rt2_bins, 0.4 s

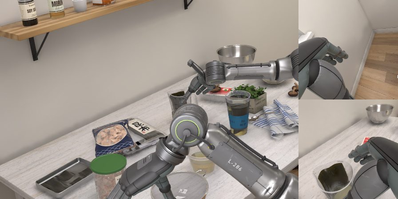R 591 -717 133, 62 -26 -75, -35 -93 3, 114, tips 18 -13 147, 25 124 148, 4 124 149, -15 125 145, -33 123 122. L 729 265 268, 0 0 -100, -100 0 0, 114, tips 18 13 147, 25 -124 148, 5 -124 149, -15 -125 145, -33 -123 122. Camera 636 1194 935, 6 -92 -39, -99 -2 -10

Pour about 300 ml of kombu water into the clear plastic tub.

0 109 136 163 128 128 128 0 128 128 128 128 128 128 128 128 128 128 128 128 128 128 128 128 128 128 128 128 128 0 128 128 128 128 128 128 128 128 128 128 128 128 128 128 128
